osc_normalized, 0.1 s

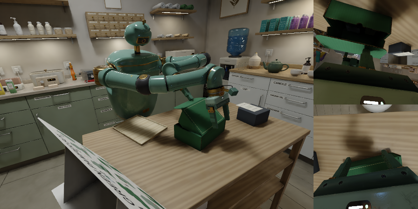R 701 -13 115, 29 -2 -96, -8 -100 -1, 90. L 508 34 168, 75 -3 -66, 4 100 -1, 0. Camera 922 -598 444, -68 63 -38, 70 72 -5

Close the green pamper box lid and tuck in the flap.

[0.004, 0.006, -0.093, 0.000, 0.000, 0.000, -0.63, 0.000, 0.000, 0.000, 0.000, 0.000, 0.000, 1.00]
